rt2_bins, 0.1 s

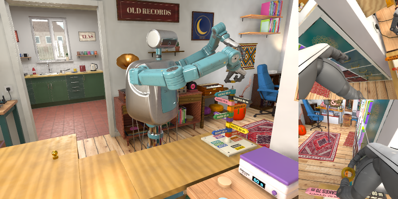R 519 19 376, -39 39 -84, 70 71 0, 16, tips 16 24 106, 18 65 108, 6 45 65. L 468 229 495, 0 0 -100, -100 0 0, 96, tips 15 12 123, 21 -106 124, 4 -106 125. Base. Camera 721 -1043 559, -57 78 -26, 81 59 -3

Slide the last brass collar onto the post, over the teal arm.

0 128 128 126 128 128 128 221 128 128 128 128 128 128 128 128 128 128 128 128 128 128 128 0 128 128 128 128 128 128 128 128 128 128 128 128
